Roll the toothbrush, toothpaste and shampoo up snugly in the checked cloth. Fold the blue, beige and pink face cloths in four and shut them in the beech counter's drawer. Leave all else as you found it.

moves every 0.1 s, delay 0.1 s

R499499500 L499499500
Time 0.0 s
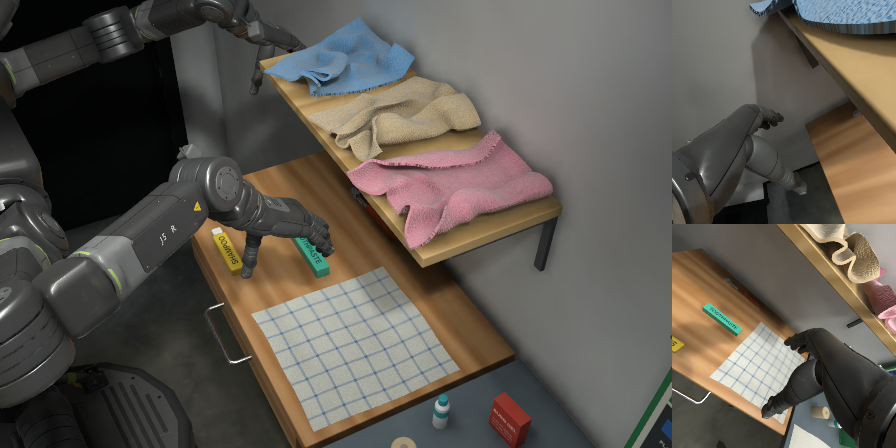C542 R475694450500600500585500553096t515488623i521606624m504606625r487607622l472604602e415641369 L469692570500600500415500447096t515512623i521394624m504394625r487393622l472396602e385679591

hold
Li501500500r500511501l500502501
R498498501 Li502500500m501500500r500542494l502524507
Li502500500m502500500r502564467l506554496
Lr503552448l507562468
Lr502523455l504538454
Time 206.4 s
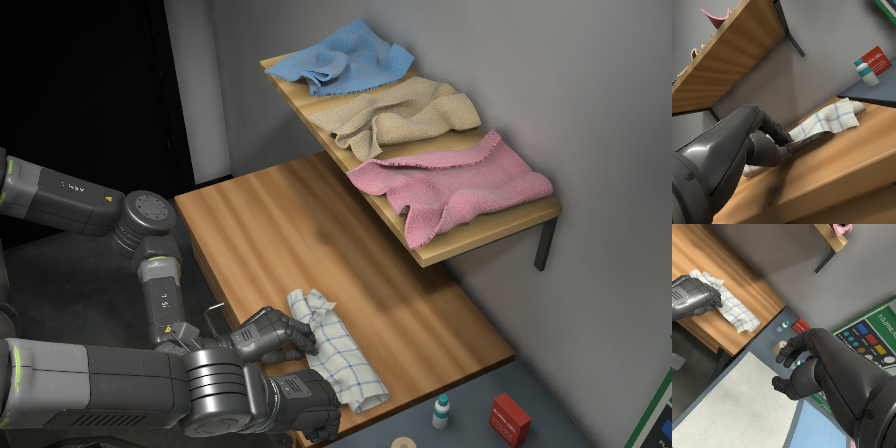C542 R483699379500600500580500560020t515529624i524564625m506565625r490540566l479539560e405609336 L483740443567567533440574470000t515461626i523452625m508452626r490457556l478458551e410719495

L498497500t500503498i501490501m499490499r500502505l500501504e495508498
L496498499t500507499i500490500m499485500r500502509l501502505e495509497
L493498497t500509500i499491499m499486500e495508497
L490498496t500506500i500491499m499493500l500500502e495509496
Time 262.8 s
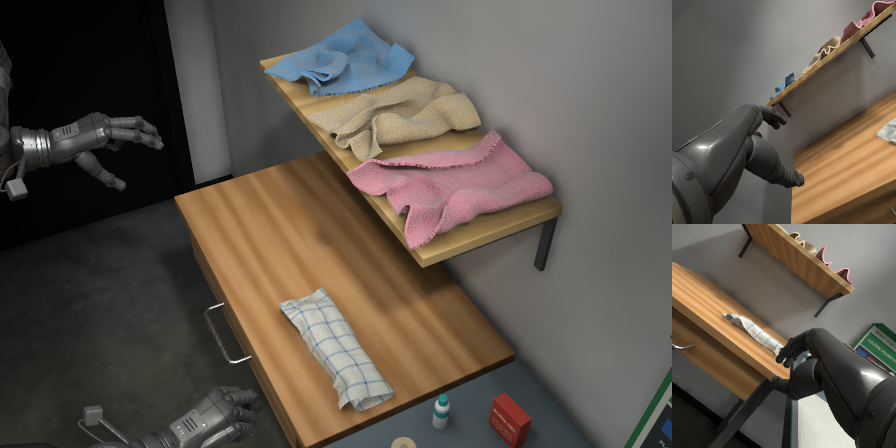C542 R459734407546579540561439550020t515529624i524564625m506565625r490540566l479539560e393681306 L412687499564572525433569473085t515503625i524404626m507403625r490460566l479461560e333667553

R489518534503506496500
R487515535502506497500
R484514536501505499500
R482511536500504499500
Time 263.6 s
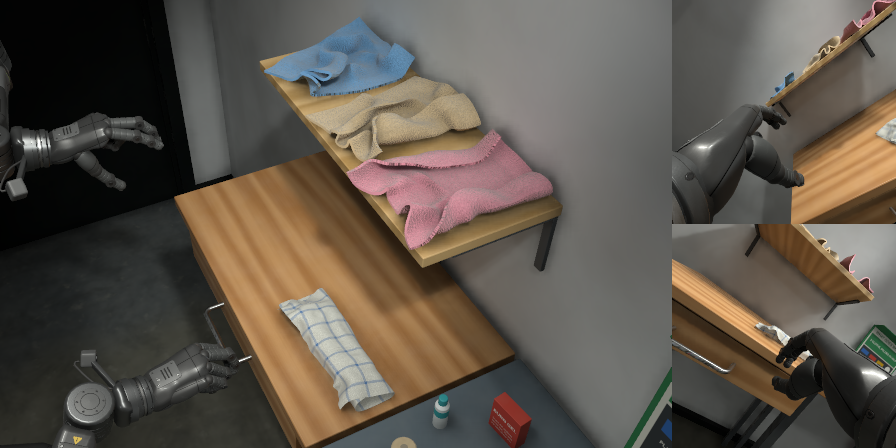C542 R447746436555576535565435539020t515529624i524564625m506565625r490540566l479539560e396725328 L412687499564572525433569473085t515503625i524404626m507403625r490460566l479461560e333667553

R478501529498502502500e494529535
R478499527498501502500e494525534
R479498525498501502500e494521532
R480497522498500502500e494518529
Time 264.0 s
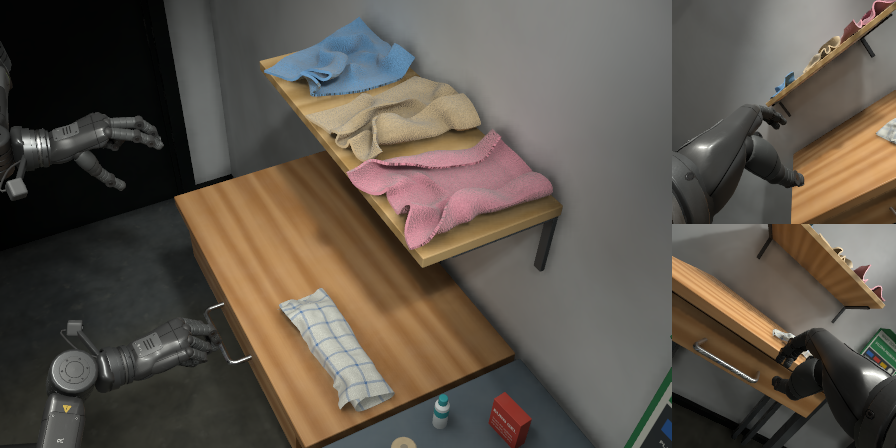C542 R438746448553578532568438539020t515529624i524564625m506565625r490540566l479539560e394738343 L412687499564572525433569473085t515503625i524404626m507403625r490460566l479461560e333667553

R481496519498500503500e493514526
R483496516e494512523
R486495514499500502500e495509520
R488497510e496507515
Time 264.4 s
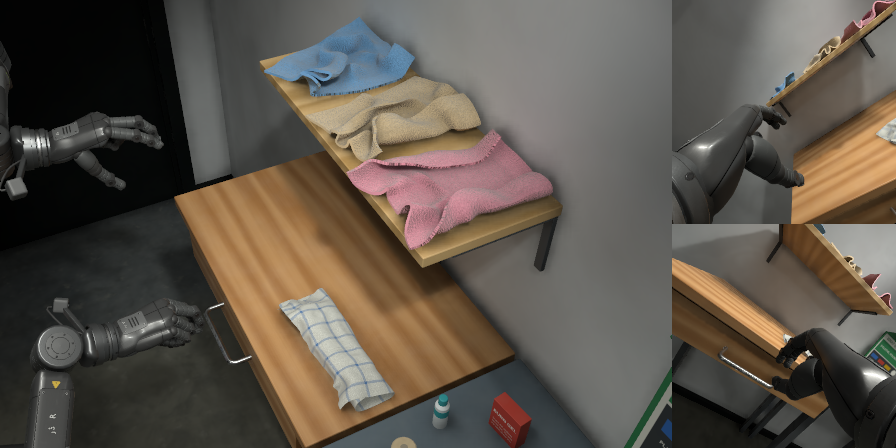C542 R430745456551581530570441540020t515529624i524564625m506565625r490540566l479539560e391745355 L412687499564572525433569473085t515503625i524404626m507403625r490460566l479461560e333667553

R491496507499499501500e497505511
R494497504
R498498502
hold
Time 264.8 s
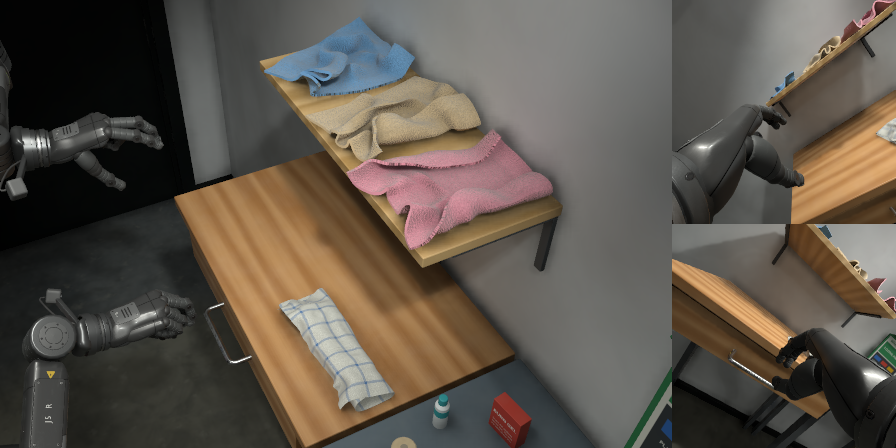C542 R427744459550582529571443542020t515529624i524564625m506565625r490540566l479539560e390747360 L412687499564572525433569473085t515503625i524404626m507403625r490460566l479461560e333667553

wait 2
R499499499
hold
R499500498
hold
R500499499
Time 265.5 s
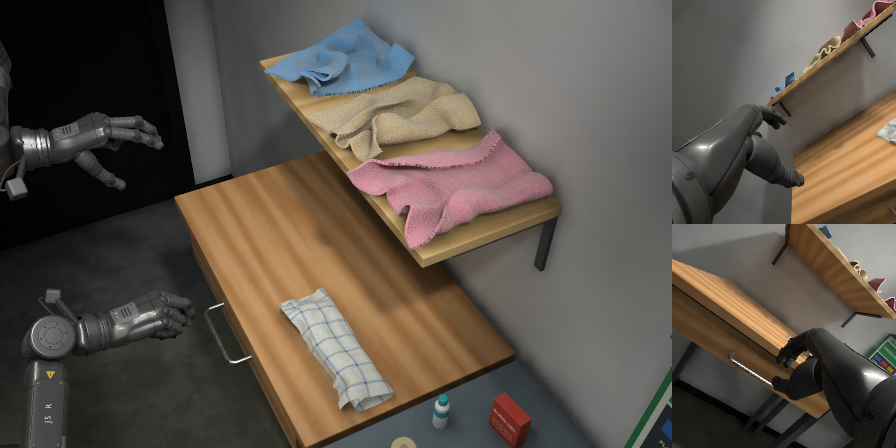C542 R427745459550582529570443542020t515529624i524564625m506565625r490540566l479539560e390747360 L412687499564572525433569473085t515503625i524404626m507403625r490460566l479461560e333667553

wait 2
R501500500t500498500i500503500m500502500
R503501502500501501500t500495500i500506500m500505500
R506503504
R508506505499502501500
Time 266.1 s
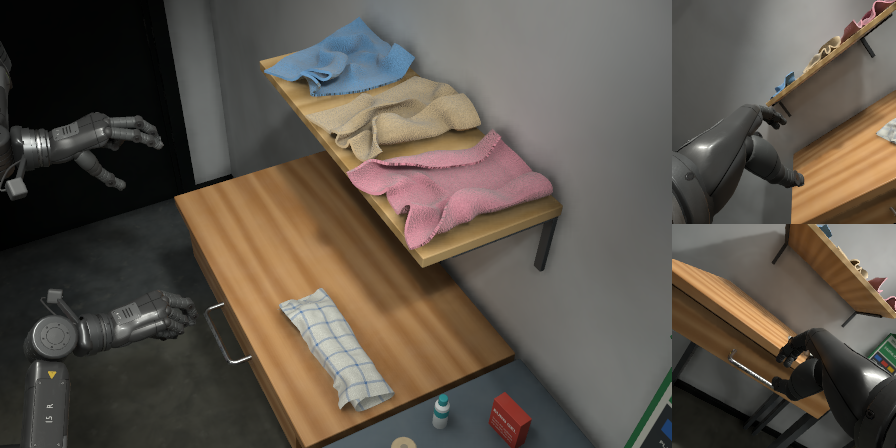C542 R428745459549582529571443541025t515527625i524567625m506567625r490540566l479539560e390747361 L412687499564572525433569473085t515503625i524404626m507403625r490460566l479461560e333667553

R510509507499502502500
R512511508499502502500
R512513507
R511513506
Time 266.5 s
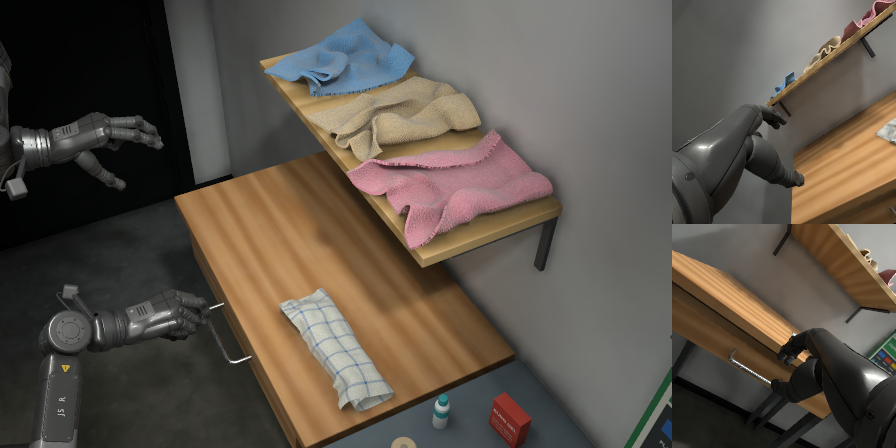C542 R432749462548584526574445540031t515524624i524570625m506570625r490540566l479539560e390748364 L412687499564572525433569473085t515503625i524404626m507403625r490460566l479461560e333667553

R510514506
R509515506e502499502
R507514504
R505512502
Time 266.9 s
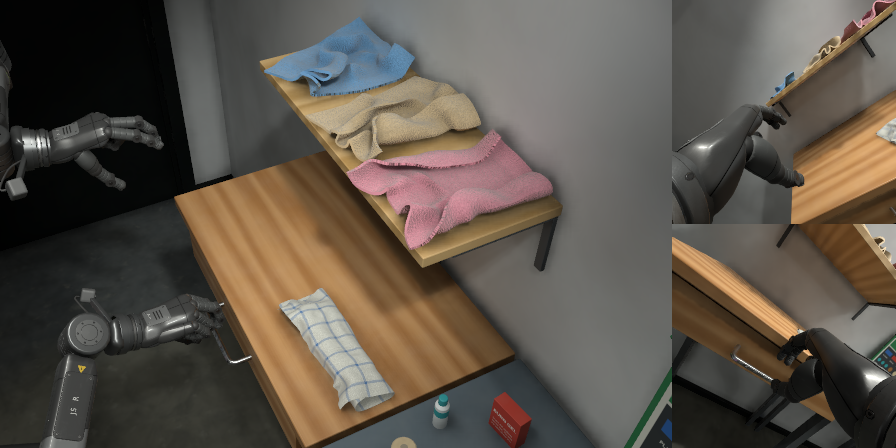C542 R437756465548584526574446540031t515524624i524570625m506570625r490540566l479539560e391748366 L412687499564572525433569473085t515503625i524404626m507403625r490460566l479461560e333667553

R503508501
R502505501
hold
hold
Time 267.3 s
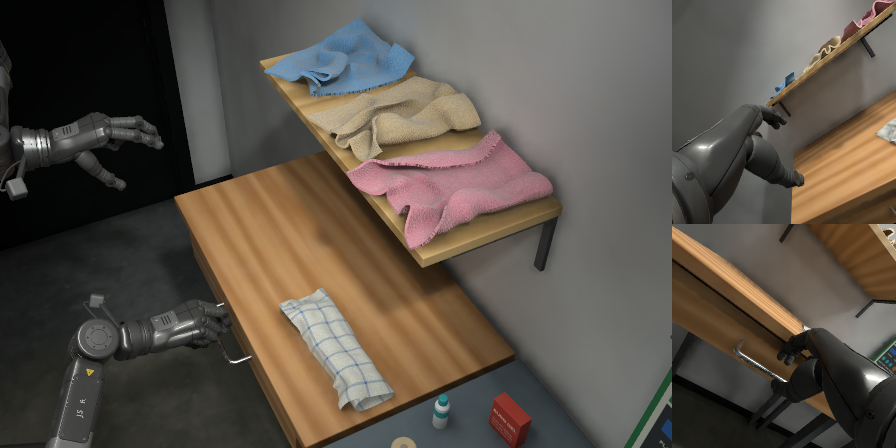C542 R439760466548584526574445540031t515524624i524570625m506570625r490540566l479539560e390748366 L412687499564572525433569473085t515503625i524404626m507403625r490460566l479461560e333667553

hold
R499499499
R499501499
R499503499
R500504500
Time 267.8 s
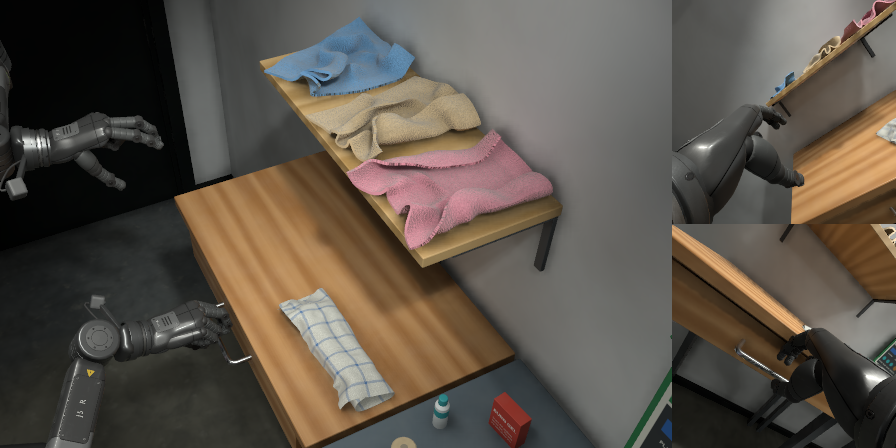C542 R439761466548584526574446540031t515524624i524570625m506570625r490540566l479539560e390748366 L412687499564572525433569473085t515503625i524404626m507403625r490460566l479461560e333667553

R500505500
R499505500
R499505499
R500504499
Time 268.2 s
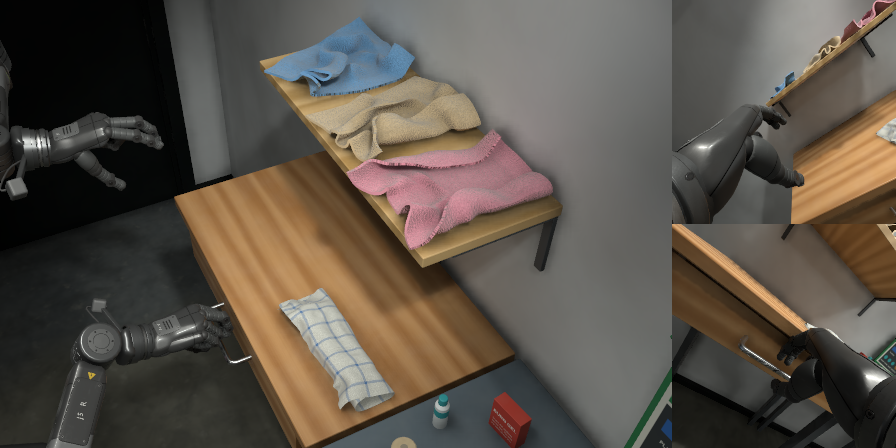C542 R439763467548584526574445540031t515524624i524570625m506570625r490540566l479539560e389748366 L412687499564572525433569473085t515503625i524404626m507403625r490460566l479461560e333667553

R500505499
R499505500
R499505500
R500504499
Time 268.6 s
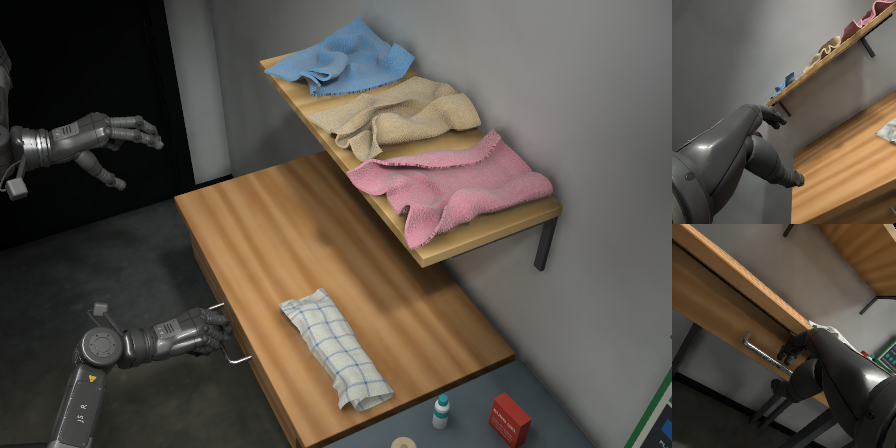C542 R439766467548584526574446540031t515524624i524570625m506570625r490540566l479539560e389749366 L412687499564572525433569473085t515503625i524404626m507403625r490460566l479461560e333667553

R500504499
R500504499
R499505500
R499504500
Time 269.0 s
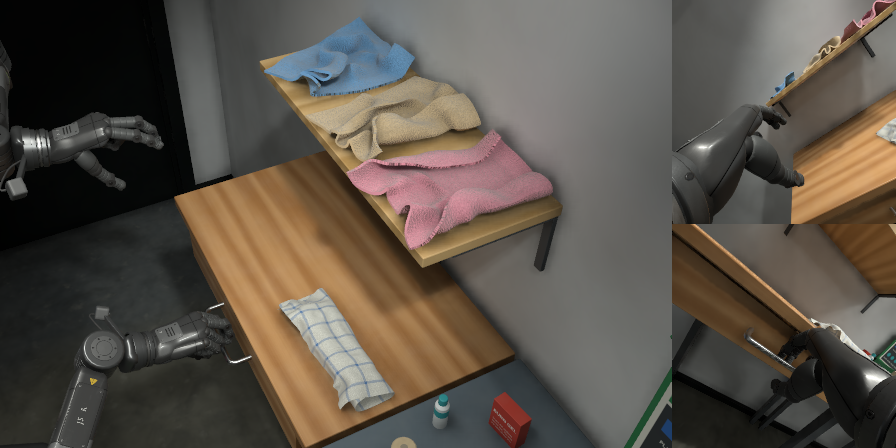C542 R439768466548584526574445540031t515524624i524570625m506570625r490540566l479539560e388749365 L412687499564572525433569473085t515503625i524404626m507403625r490460566l479461560e333667553

R500503499
R500501499
hold
hold
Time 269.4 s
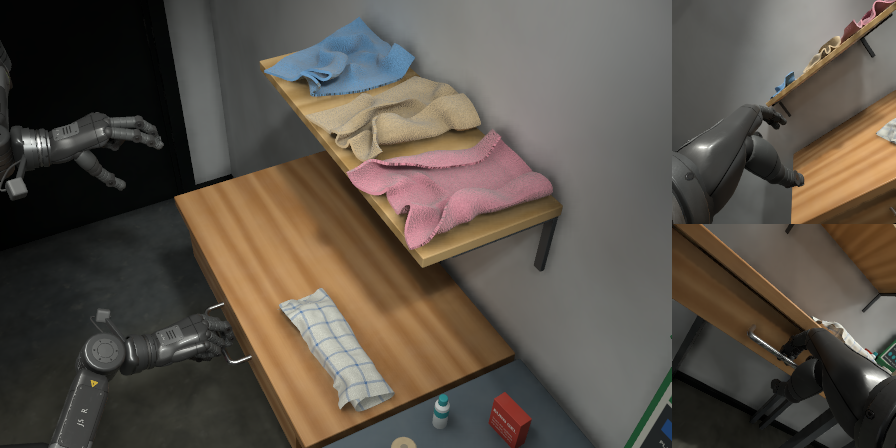C542 R439769467548584526574446540031t515524624i524570625m506570625r490540566l479539560e387749365 L412687499564572525433569473085t515503625i524404626m507403625r490460566l479461560e333667553

hold
R497498498e502499499
R496498498e501499498
R495499497e499500498
R494499497
R493499496i499497500
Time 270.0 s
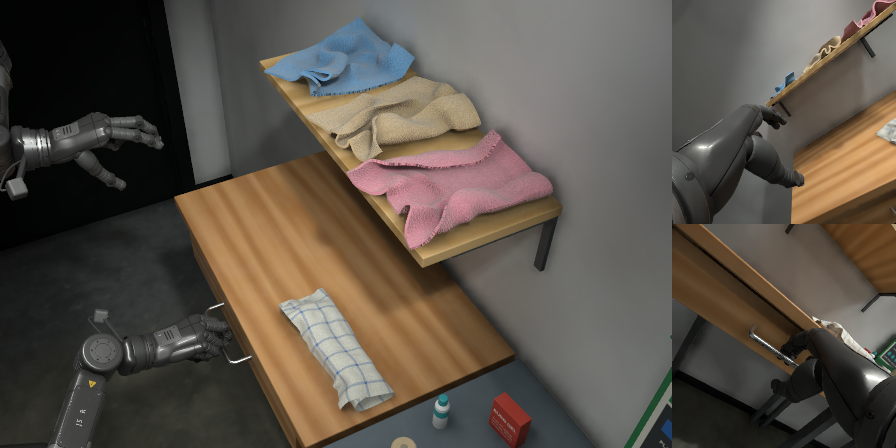C542 R438769466548584526574446540032t515524624i524572626m506570625r490540566l479539560e387749365 L412687499564572525433569473085t515503625i524404626m507403625r490460566l479461560e333667553

R492498496i499495500m500498500
R491498496i499493499
R491498496i499490498m500495499
R490498495i499488498
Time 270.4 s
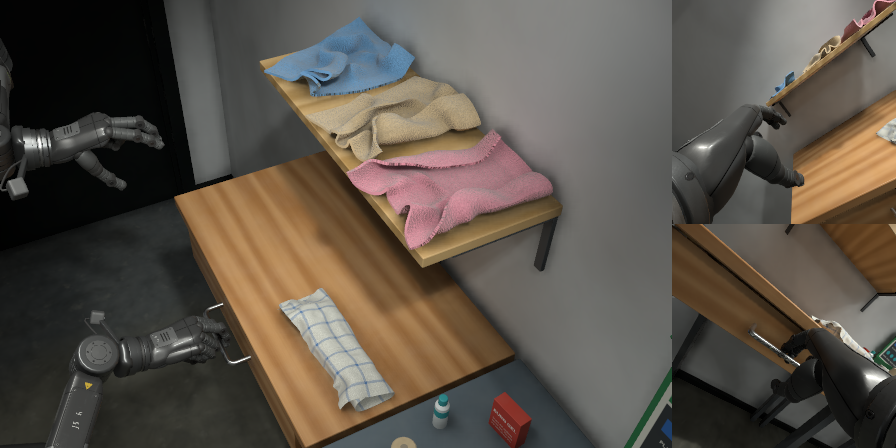C542 R437769465548584526574446540037t515524624i524577627m507574627r490540566l479539560e386749364 L413687499564572525433569473085t515503625i524404626m507403625r490460566l479461560e333667553

R488498495i499485498m499492498
R488498495i498483497m499490497
R488498495i498482497m499489497
R489499495i498484496m500492497
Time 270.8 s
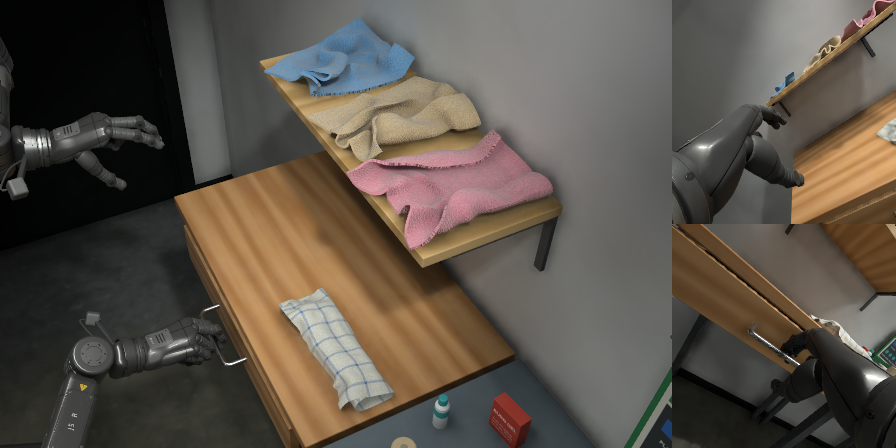C542 R435769464548584526574446540035t515524624i524575626m506572626r490540566l479539560e385750363 L412687499564572525433569473085t515503625i524404626m507403625r490460566l479461560e333667553

R492500495m500497499
R495500496m500503501
R495500497i500498499m500505501
R494499497i500499500m500504501
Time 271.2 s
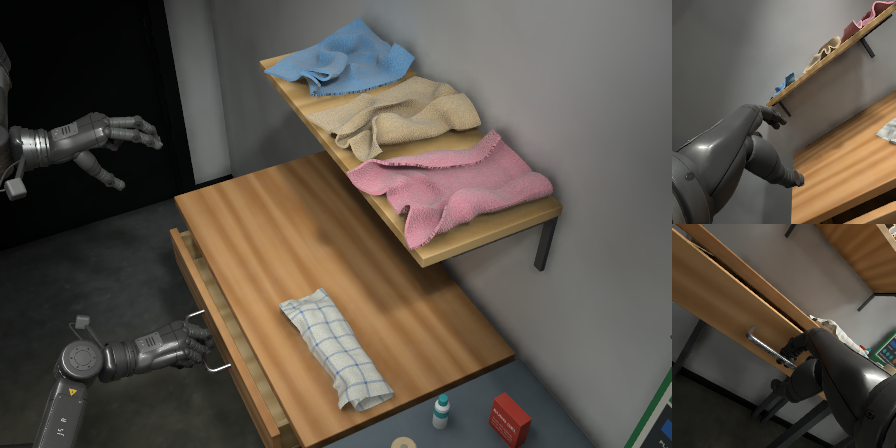C542 R431769463548584526574446540025t515524624i523562623m506565624r490540566l479539560e383750361 L412687499564572525433569473085t515503625i524404626m507403625r490460566l479461560e333667553

R493499496i500501501
R493499496i500501501
R494499497i500501500
R494499497i500501500
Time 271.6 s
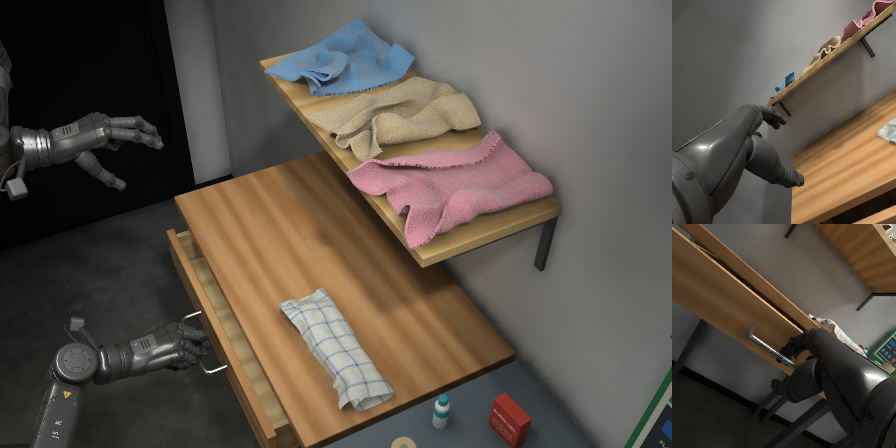C542 R429769461548584526574446540029t515524624i523566625m506569625r490540566l479539560e382751360 L412687499564572525433569473085t515503625i524404626m507403625r490460566l479461560e333667553

R494499497e500499497
R493499497i500499500
R494498497
R493499496
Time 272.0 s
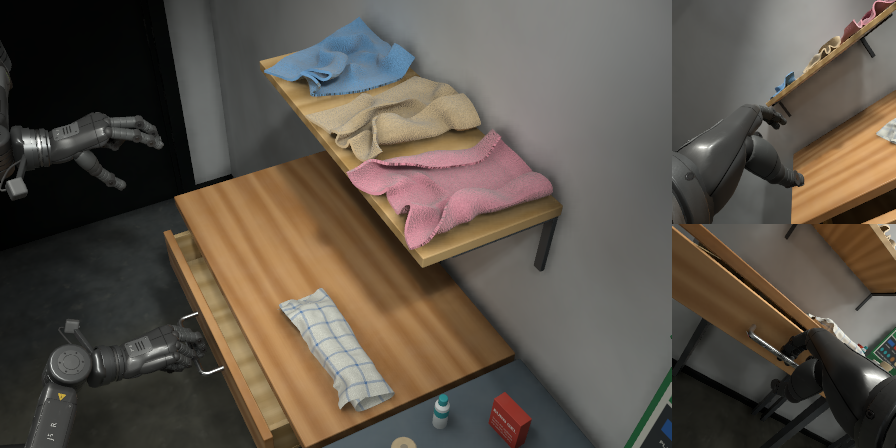C542 R427769460548584526574446540031t515524624i524570625m506569625r490540566l479539560e381750359 L412687499564572525433569473085t515503625i524404626m507403625r490460566l479461560e333667553

R494499496
R494498497
R494498497
R493499497
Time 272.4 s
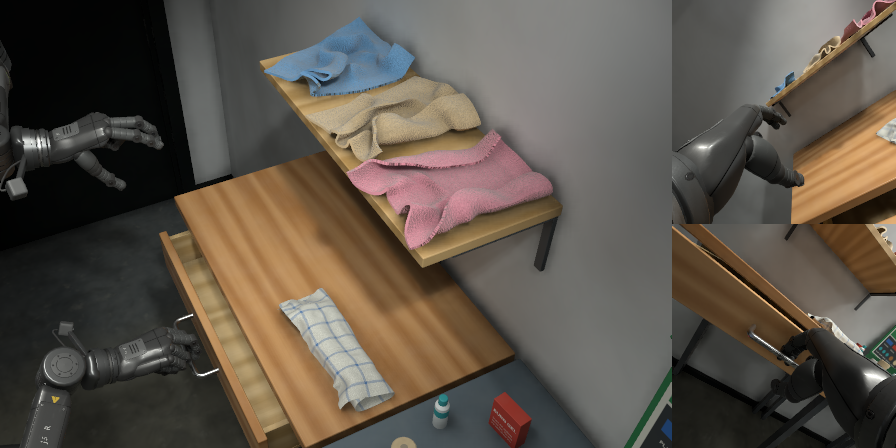C542 R425769459548584526574446540031t515524624i524570626m506569625r490540566l479539560e380751358 L412687499564572525433569473085t515503625i524404626m507403625r490460566l479461560e333667553

R493499496
R493499496
R494499497i500497499
R494499497
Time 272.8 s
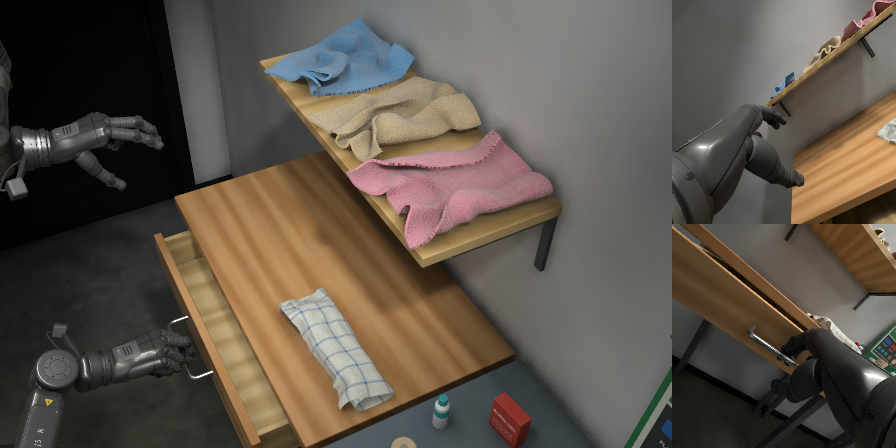C542 R422769458548584526574446540031t515524624i524570626m506569625r490540566l479539560e378751356 L412687499564572525433569473085t515503625i524404626m507403625r490460566l479461560e333667553

R494498497
R493498497
R494499497
R494499497
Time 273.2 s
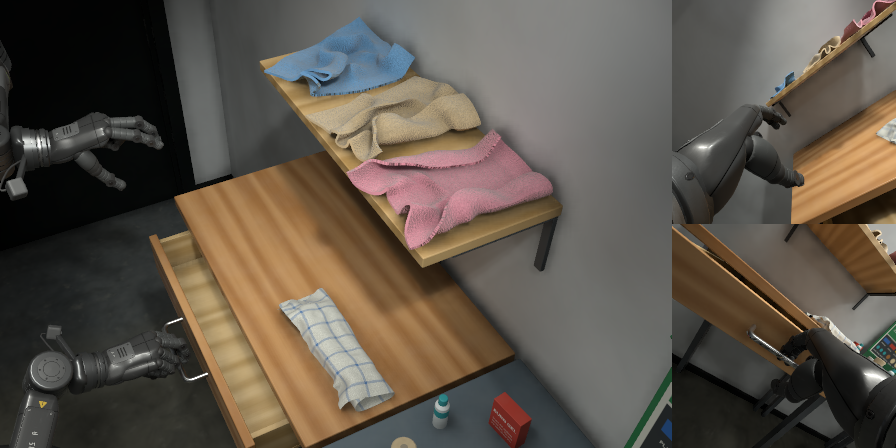C542 R420769457548584526574446540031t515524624i524570625m506569625r490540566l479539560e377751356 L412687499564572525433569473085t515503625i524404626m507403625r490460566l479461560e333667553

R494498497
R493499496
R493499496
R494499497e500499497
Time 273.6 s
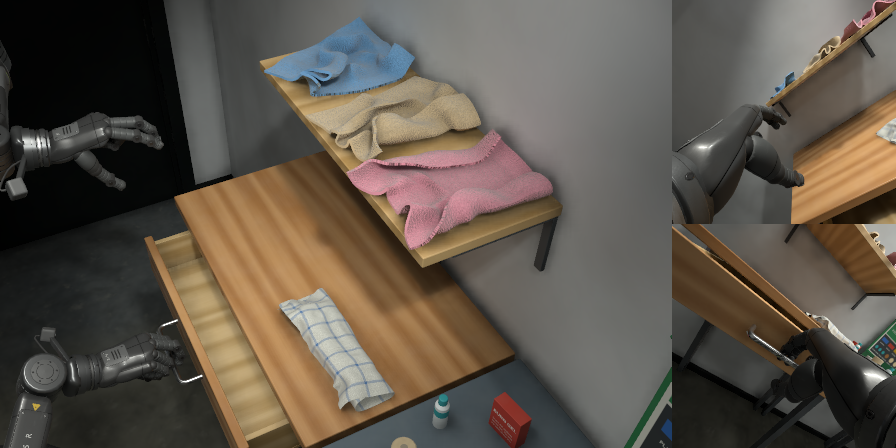C542 R418769456548584526574446540031t515524624i524570625m506569625r490540566l479539560e375751354 L412687499564572525433569473085t515503625i524404626m507403625r490460566l479461560e333667553

R494498497
R494498497
R494499497i499497500
R494499497
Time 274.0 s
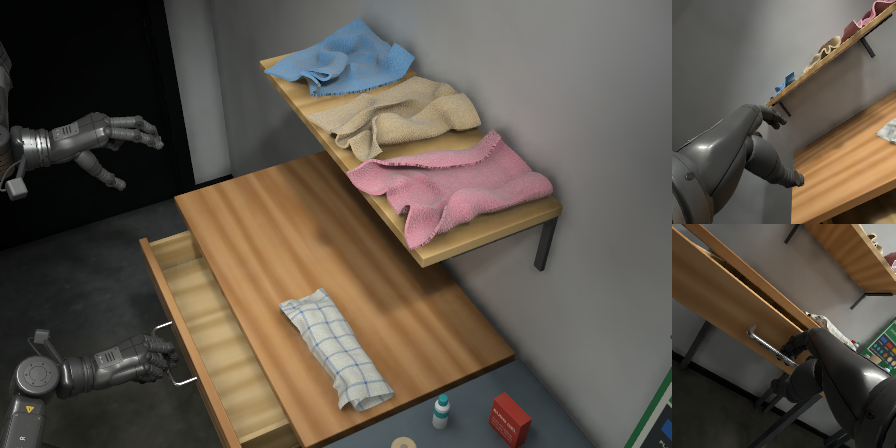C542 R416769455548584526574446540031t515524624i524570625m506569625r490540566l479539560e375751353 L412687499564572525433569473085t515503625i524404626m507403625r490460566l479461560e333667553

R493499497
R493499496
R494499496i500496499
R494499496
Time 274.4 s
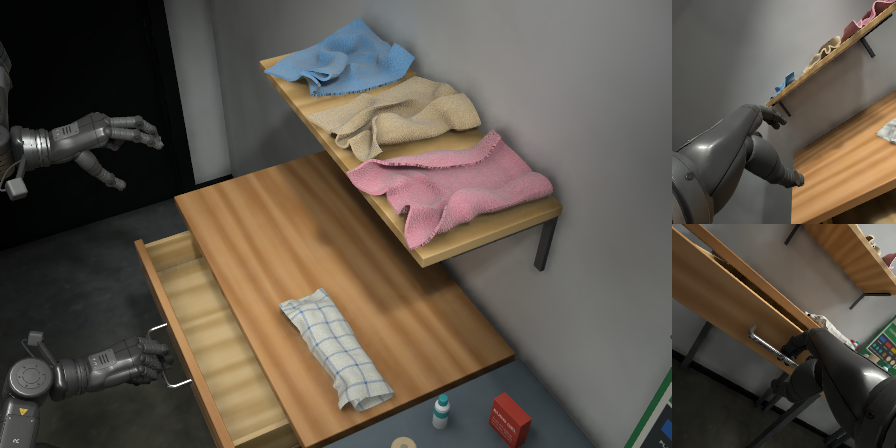C542 R413769454548584526574446540031t515524624i523570626m506569625r490540566l479539560e373751352 L412687499564572525433569473085t515503625i524404626m507403625r490460566l479461560e333667553

R494499497
R494499497
R494499497
R494499496
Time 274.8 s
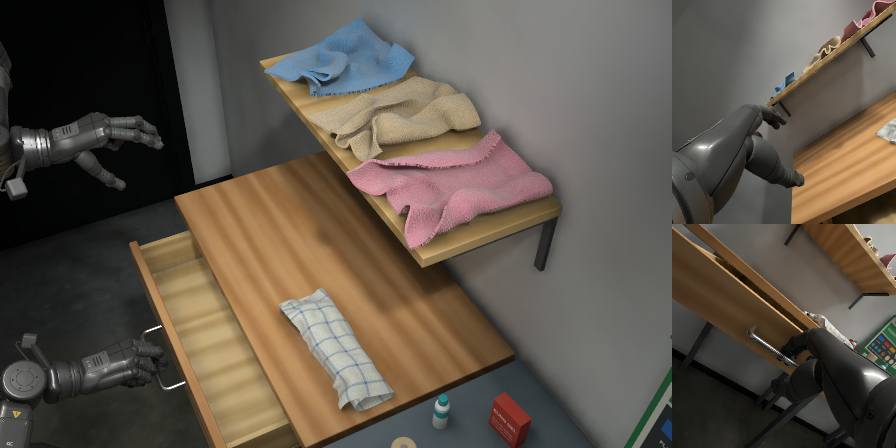C542 R411769453548584526574446540031t515524624i523569625m506569625r490540566l479539560e372751351 L412687499564572525433569473085t515503625i524404626m507403625r490460566l479461560e333667553

R494499496
R494499497i500497500
R494499497
R494499497
